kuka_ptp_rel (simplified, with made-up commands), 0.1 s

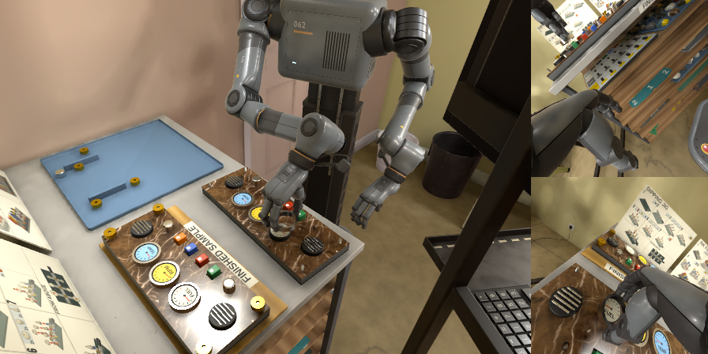R joints 44 0 -56 79 0 -100 87, 565 90 955, 0 -1 -100, 91 -42 0, 55, tips 17 4 124, 26 76 125, 6 76 124, -13 42 57. L joints -52 17 -9 132 32 -47 -37, 252 251 782, 0 0 -100, -87 50 0, 80, tips 17 2 123, 28 -94 124, 6 -95 125, -17 -96 121. Torso joints 735. Base. Camera 1131 313 1533, -72 -35 -60, -44 90 1

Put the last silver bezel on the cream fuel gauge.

R: PTP_REL {A1 0.00, A2 -0.24, A3 -0.21, A4 -0.55, A5 -0.07, A6 0.34, A7 0.23}
R: GRIP(40.2)
L: PTP_REL {A1 -0.02, A2 0.03, A3 0.03, A4 -0.01, A5 0.08, A6 0.03, A7 -0.03}
L: GRIP(80.2)
